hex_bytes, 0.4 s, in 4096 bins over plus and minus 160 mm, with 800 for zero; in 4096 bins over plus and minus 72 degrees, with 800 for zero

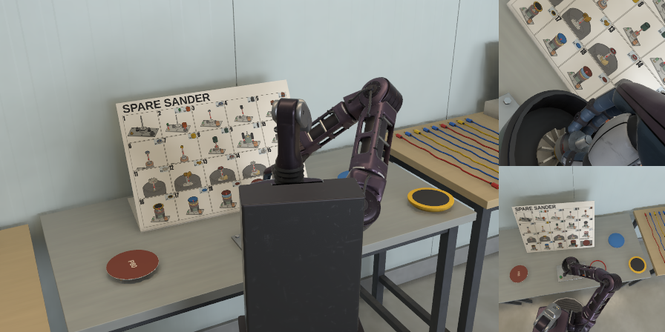R 45 801 1543, 0 100 0, -61 0 79, 18, tips 12 24 104, 21 52 105, 5 56 106, -8 33 49, -18 33 44. Base. Camera 952, -1 42 91, 100 4 0

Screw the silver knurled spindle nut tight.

80C8147FF80480BC3EF6D7F57F28008008008008008008008008008007F980D7F7800800800
